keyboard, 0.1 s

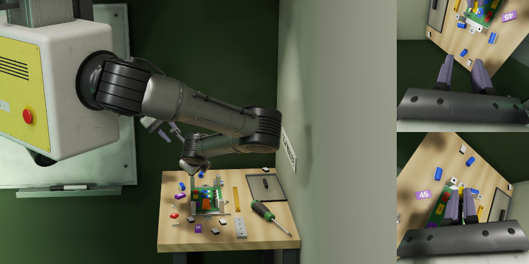R -23 775 1819, -1 61 79, 66 -59 47, 7. L -99 709 1917, 64 76 -10, -76 61 -22, 31. Base. Camera 884, -1 34 94, 100 2 0

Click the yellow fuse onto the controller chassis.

R> a1 f2 s2 k5 e4 j3 x7
